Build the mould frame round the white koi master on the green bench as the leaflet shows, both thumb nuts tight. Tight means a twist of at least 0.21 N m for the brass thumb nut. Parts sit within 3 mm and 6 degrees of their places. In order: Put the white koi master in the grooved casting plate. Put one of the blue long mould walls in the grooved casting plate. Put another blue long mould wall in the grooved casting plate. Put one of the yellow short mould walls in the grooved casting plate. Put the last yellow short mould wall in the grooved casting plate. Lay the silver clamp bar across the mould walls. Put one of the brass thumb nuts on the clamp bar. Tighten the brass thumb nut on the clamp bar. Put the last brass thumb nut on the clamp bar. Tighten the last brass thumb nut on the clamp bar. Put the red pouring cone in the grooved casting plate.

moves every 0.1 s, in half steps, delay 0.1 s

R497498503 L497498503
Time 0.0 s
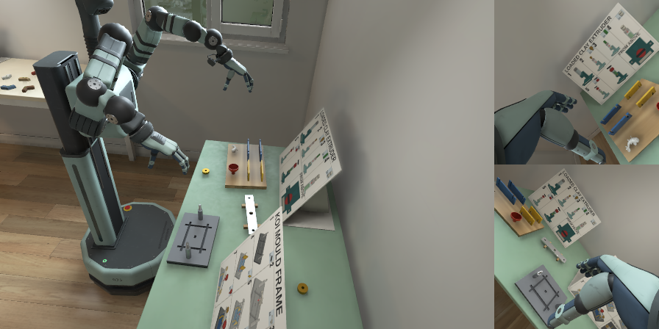C537 R455630414500600500600500499081t513490603i518589604m503590605r489590602e414561468 L503616525500600500400500500081t513510603i518411604m503411605r489410602e421565565

R497494503 L497494503
R499482501e501486499 L497484503e503486497
R499466501e504468499 L497468503e504470499
R497454503e503456500 L497454503e503458497
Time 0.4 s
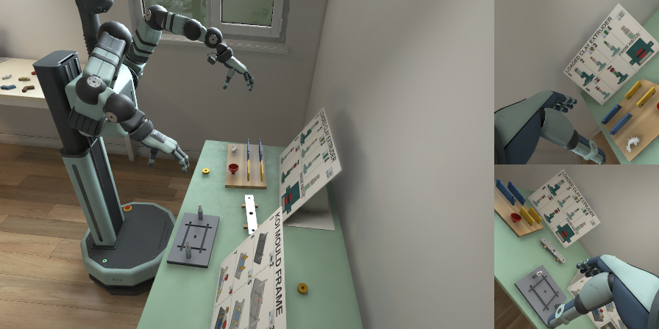C537 R455626414500600500600500499081t513490603i518589604m503590605r489590602e414557468 L503612525500600500400500500081t513510603i518411604m503411605r489410602e421562565

R497444503e499454501 L497444503e500456494
R497444503e497454500 L497444503e500456494
R497448503e500456500 L497450503e502458496
R497456503e501458499 L499458501e503460497
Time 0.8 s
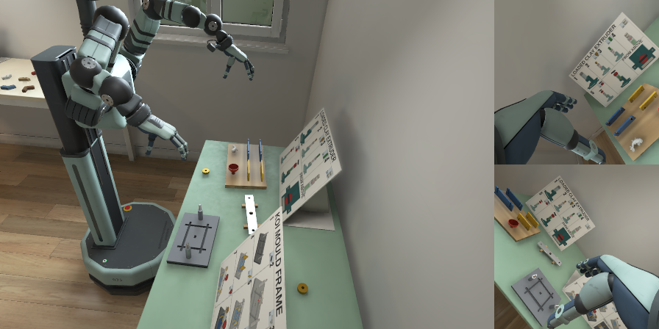C537 R455616414500600500600500499081t513490603i518589604m503590605r489590602e414548468 L503601525500600500400500500081t513510603i518411604m503411605r489410602e420553565

R499458501e504460499 L499458501e504460499
R499460501e504458499 L497458503e504460499
R497456503e501458499 L497456503e503460500
R497454503e501458499 L497456503e501458499
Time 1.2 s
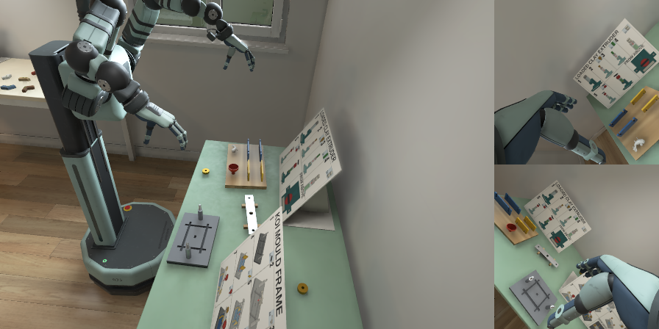C537 R455607414500600500600500499081t513490603i518589604m503590605r489590602e414539468 L503593525500600500400500500081t513510603i518411604m503411605r489410602e420544565

R497462503e507460499 L497462503e504460502
R497476503e509470497 L497476503e507468502
hold
hold
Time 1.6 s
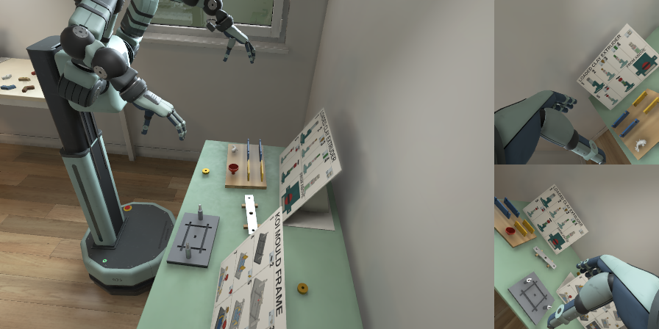C537 R455602414500600500600500499081t513490603i518589604m503590605r489590602e415532468 L503588525500600500400500500081t513510603i518411604m503411605r489410602e421537565

hold
hold
hold
hold
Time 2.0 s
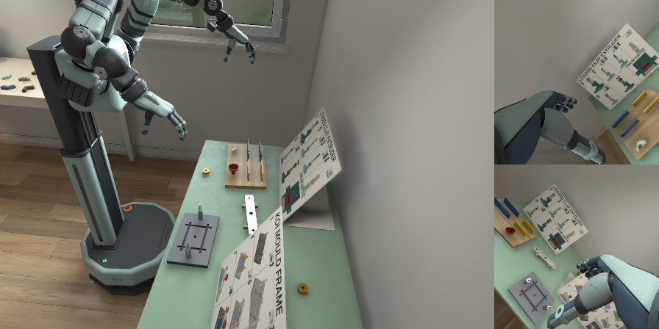C537 R455602414500600500600500499081t513490603i518589604m503590605r489590602e414532468 L503588525500600500400500500081t513510603i518411604m503411605r489410602e421537565

Rr500495501
Ri501500500m501500500r500472498
Ri502500500m502500500r501448478
Rr502453460
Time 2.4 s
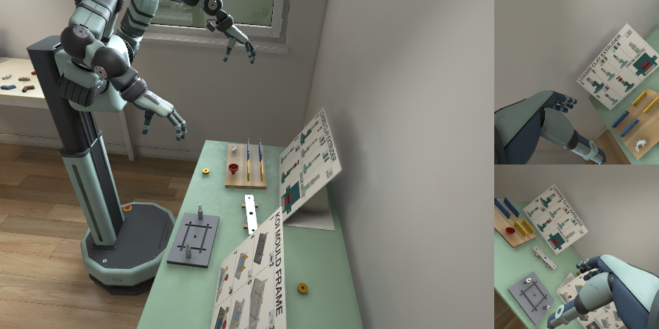C537 R455602414500600500600500499081t513490603i519589604m504590605r491560599e414532468 L503588525500600500400500500081t513510603i518411604m503411605r489410602e421537565

Rr501474458
Rr500493476
Rr501499492
Rr500500496
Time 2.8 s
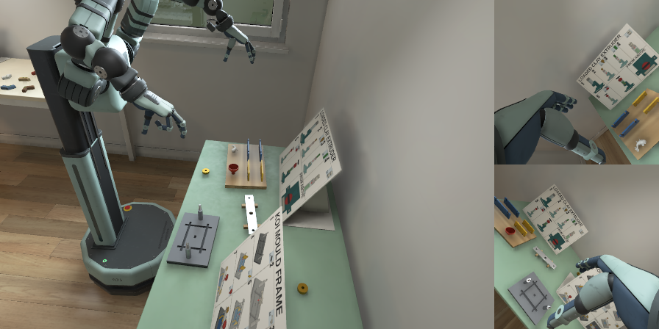C537 R455602414500600500600500499081t513489603i520589604m505590605r491533559e414532468 L503588525500600500400500500081t513510603i518411604m503411605r489410602e421537565

R504502507t500503501i500494501m500497500 L493502510
R514512517t500506501i500491501m500493500 L484506524
R526522533t500509501i500489501m500490500 L476512542
R538532547t500511500i500489500m500489500 L467520561
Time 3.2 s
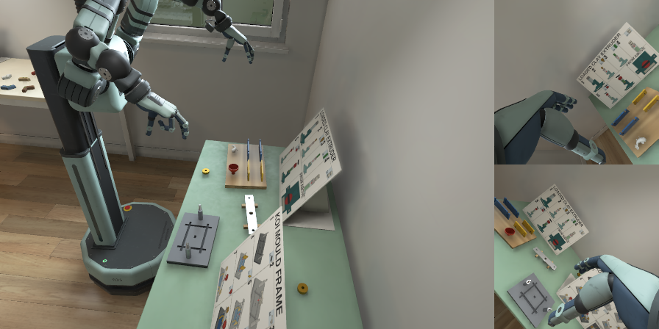C537 R459604417500600500600500499074t513495604i520580605m505583605r491534556e417534470 L500589529500600500400500500081t513510603i518411604m503411605r489410602e420536571

R549540558t500511500i500489500m500489500 L459526576
R559548566t500511500i500489500m500489500 L450530587
R564552569t500511500i500490500m500489500 L446532592
R567556572t500511500i500496500m500489500e528530545 L444532596
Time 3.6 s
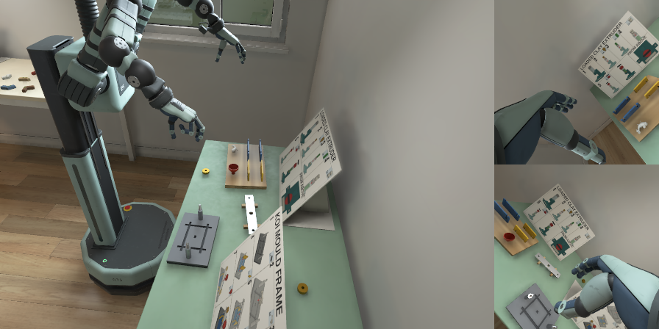C537 R471614430499600500600501499047t513508605i520566606m505569605r491534556e424539479 L491595546501600500400501500081t513510603i518411604m503411605r489410602e414533589

R567556572t500504500i500495500m500495500e512516533 L443534597
R567554572t500503500m500496500e504508521 L443534594e467522599
R567554572t499500500i500499500m500499500e505506511 L443534594e476544612
R565554573500502497500t500506499i500497499m500496499r500500499e510510505 L446534594e482564618
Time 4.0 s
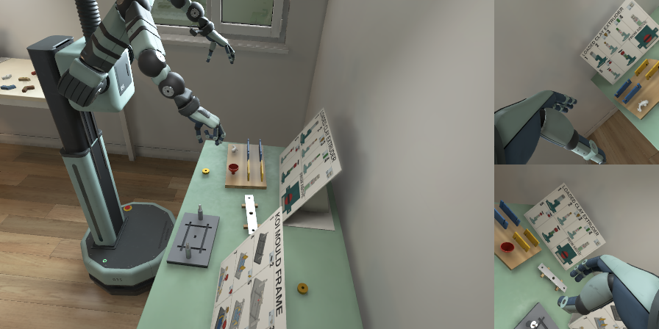C537 R486626444499600500600501499036t513514605i520562606m505563605r491534556e426542484 L480603565501600500400501500081t513510603i518411604m503411605r489410602e406538611

R564554574t500501500i500499500m500499500e513512499 L446534594e481580614
R560556578500500497500e519514496 L444534596e471586607
R548556581t500500501e520516495 L447532590e457580589
R538558585500500497500t500501500e521520496 L451528582
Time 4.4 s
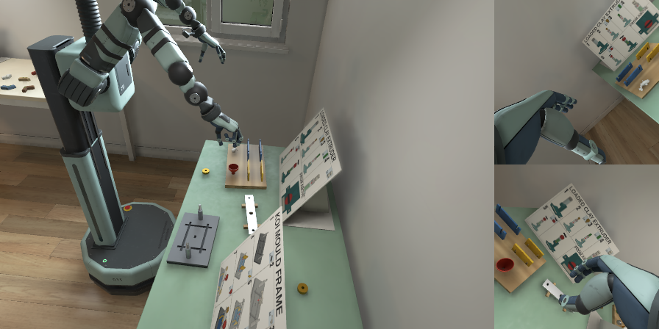C537 R499638460500600500600500499033t512516605i520561606m505562605r491534555e429544484 L470610586501600499400501500081t513510603i518411604m503411605r489410602e400555633

R528558589500500494500e521522499 L457524568
R518556593500500494500e524524502 L464518553
R507558595500500494500e525526504 L478512535
R501556595500502494500e527530505 L490506515
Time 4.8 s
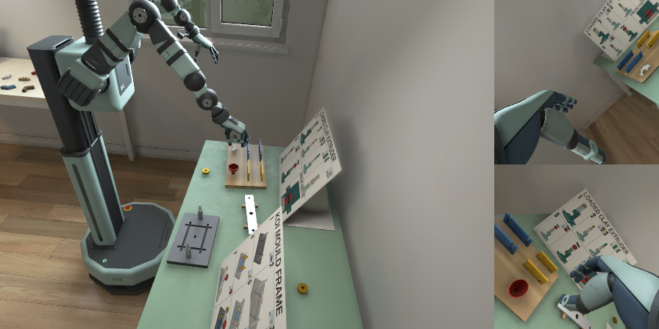C537 R504650480503600499600497499032t513517604i520561606m505562605r491534555e434549484 L463615598500600500400500500081t513510603i518411604m503411605r489410602e392568643

R497556596500502494500e528538507
R493556595502500493500e531546510
R491556596500500492500e535556511
R491554599499500493500e538564514
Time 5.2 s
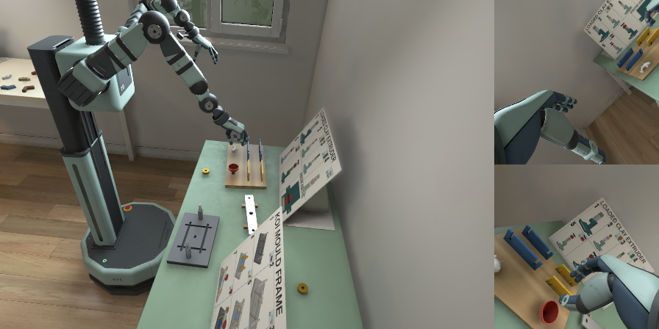C537 R504663500508600500600492498032t513517604i520561606m505562605r491534555e440558486 L463615598500600500400500500081t513510603i518411604m503411605r489410602e392568643

R492554597500500494500e536572518
R494554593500500494500e533580521
R494550585500502494500e528582521
R495542573500502494500e522580521
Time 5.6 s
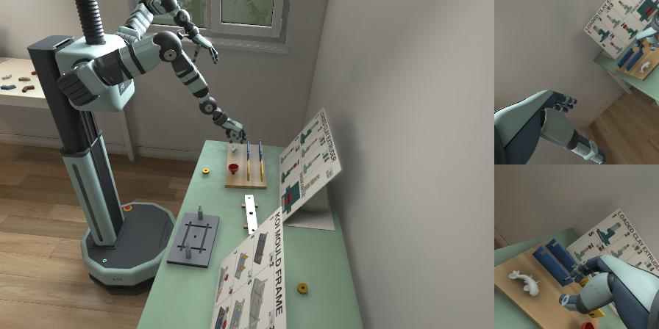C537 R503674520512599499599488498032t513517604i520561606m505562605r491534555e447574490 L463615598500600500400500500081t513510603i518411604m503411605r489410602e392568643

R495534559e515570519
R494526544500500497500e509556513
R496516528500500497500e505540509
R497506511
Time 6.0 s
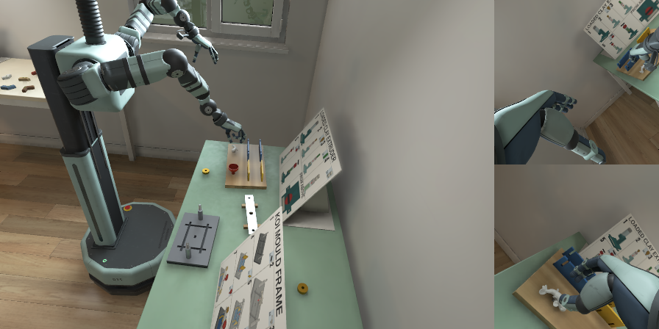C537 R503680531514599499599486498032t513517604i520561606m505562605r491534555e449585492 L463615598500600500400500500081t513510603i518411604m503411605r489410602e392568643

hold
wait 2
L497498497
R497498497 L496496496
hold
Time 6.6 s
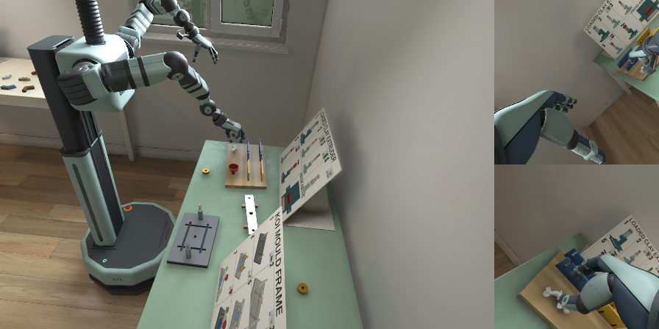C537 R503680531514599499599486498032t513517604i520561606m505562605r491534555e449585492 L463615598500600500400500500081t513510603i518411604m503411605r489410602e392568643

L494498497
R497498497
hold
R497500497
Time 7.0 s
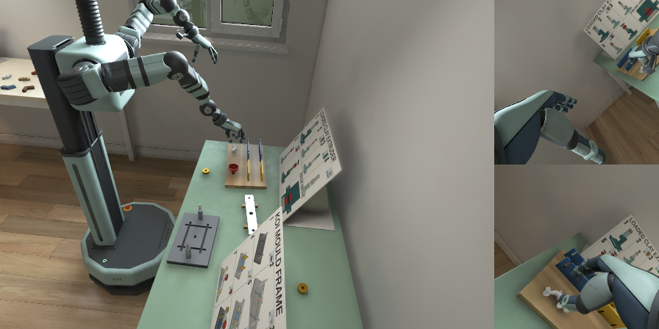C537 R503680531514599499599486498032t513517604i520561606m505562605r491534555e449585492 L462615598500600500400500500081t513510603i518411604m503411605r489410602e392568643

R496510496e504516493
R493522493e509530486
R495526494e507532490
R494526497
